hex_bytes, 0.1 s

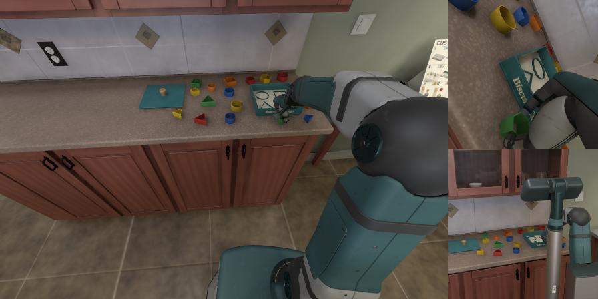R 237 477 574, 29 95 9, -29 0 96, 17, tips 15 24 124, 15 68 126, 7 44 72. Base. Head 6 50. Camera 1426, 0 76 65, 100 0 0

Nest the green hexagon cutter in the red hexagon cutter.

7DE80179782185F873DDC800800800800800800800800800800800800800800
